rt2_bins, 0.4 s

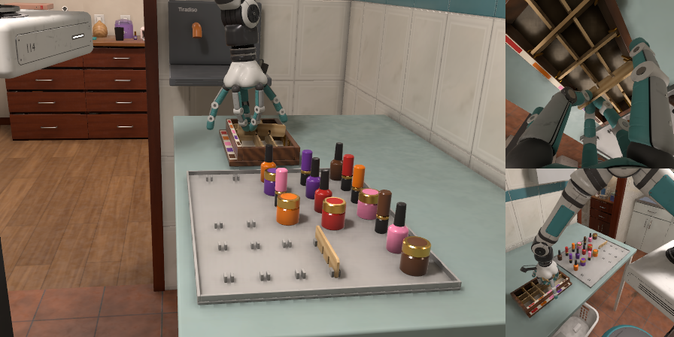R 461 398 72, 10 -4 -99, 22 -97 6, 2, tips 0 -7 145, 91 -30 145, 6 9 148, -6 8 147, -89 -29 145. Base. Camera 569 -847 394, -7 94 -33, 100 9 3

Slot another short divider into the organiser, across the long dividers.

0 128 128 124 130 122 128 255 128 128 128 128 128 128 128 128 128 128 128 128 128 128 128 128 128 128
